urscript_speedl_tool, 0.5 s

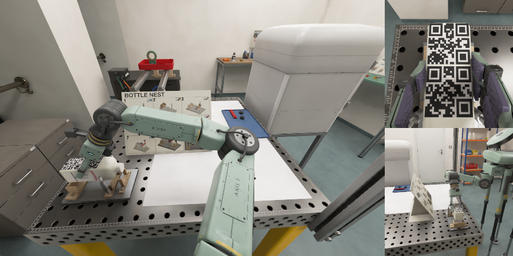R -366 386 332, -60 80 -4, -7 0 100, 57. Base. Head 0 34. Camera 503, 0 56 83, 100 0 0

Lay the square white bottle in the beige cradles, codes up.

speedl(in_tool([-0.029, 0.000, 0.036, 0.00, 0.00, 0.00]), a=5)
rq_move(162)
set_base([0.000, 0.000, 0.000])
set_head([0.00, 0.00])
